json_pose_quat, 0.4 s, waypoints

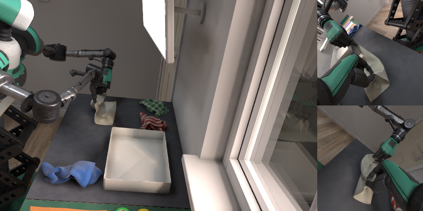R 458 86 113, 3 1 -100, 4 100 1, 0, tips 15 39 124, 17 53 125, 7 45 64, -11 43 57, -22 41 52. L 471 256 73, 3 -1 -100, 17 99 0, 0, tips 16 -40 122, 17 -54 123, 6 -45 63, -10 -43 56, -22 -41 51. Base. Camera 620 -1323 808, 10 89 -44, 99 -5 13
{"right": {"position": [0.458, 0.086, 0.113], "rotation": [0.013, 0.019, 1.000, 0.006], "gripper": 0.000, "thumb": [0.015, 0.039, 0.124], "index": [0.017, 0.053, 0.125], "middle": [0.007, 0.045, 0.064], "ring": [-0.011, 0.043, 0.057], "little": [-0.022, 0.041, 0.052]}, "left": {"position": [0.471, 0.256, 0.073], "rotation": [0.018, 0.084, 0.996, -0.003], "gripper": 0.000, "thumb": [0.016, -0.040, 0.122], "index": [0.017, -0.054, 0.123], "middle": [0.006, -0.045, 0.063], "ring": [-0.010, -0.043, 0.056], "little": [-0.022, -0.041, 0.051]}, "base": [0.000, 0.000, 0.000]}

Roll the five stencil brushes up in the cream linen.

{"right": {"position": [0.488, 0.087, 0.119], "rotation": [-0.006, 0.023, 1.000, 0.006], "thumb": [0.016, 0.045, 0.122], "index": [0.018, 0.046, 0.123], "middle": [0.007, 0.045, 0.063]}, "left": {"position": [0.481, 0.269, 0.087], "rotation": [0.005, 0.043, 0.999, -0.002], "thumb": [0.017, -0.051, 0.118], "index": [0.019, -0.044, 0.119], "little": [-0.021, -0.041, 0.051]}}
